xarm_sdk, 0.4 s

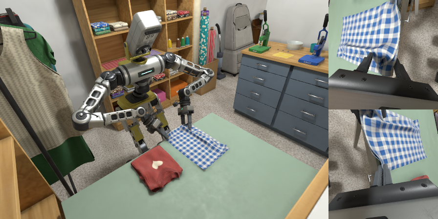R 398 -89 798, 54 42 -73, 80 0 60, 3. L 402 65 789, 54 -40 -74, -81 0 -59, 58. Base. Camera 1036 -527 1523, -68 47 -57, 60 79 -7
right.set_servo_cartesian([398.0, -89.4, 798.2, 140.6, -19.5, 105.4])
right.set_gripper_position(24)
left.set_servo_cartesian([402.4, 65.0, 789.1, -141.6, -19.0, -104.3])
left.set_gripper_position(444)
base.move(0.0, 0.0, 0.0)

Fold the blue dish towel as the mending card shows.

right.set_servo_cartesian([396.9, -89.6, 793.4, 141.5, -19.4, 105.1])
right.set_gripper_position(0)
left.set_servo_cartesian([398.1, 64.9, 791.1, -141.6, -19.0, -104.2])
left.set_gripper_position(313)
base.move(0.2, 0.0, 0.0)
